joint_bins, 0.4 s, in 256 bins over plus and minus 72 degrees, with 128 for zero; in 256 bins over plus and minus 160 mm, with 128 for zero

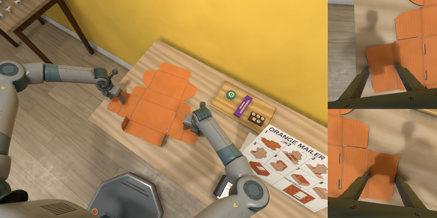R joints 76 39 -97 87 82 -71 49, 647 -240 15, 0 6 -100, 1 -100 -6, 79. L joints 90 36 -120 88 93 -57 51, 641 248 15, 0 -5 -100, 1 -100 5, 79. Torso joints 747. Base. Camera 347 -247 1042, 32 19 -93, 42 -91 -4

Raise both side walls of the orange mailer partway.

131 129 129 132 129 125 130 155 132 129 129 131 129 125 129 155 128 128 128 128
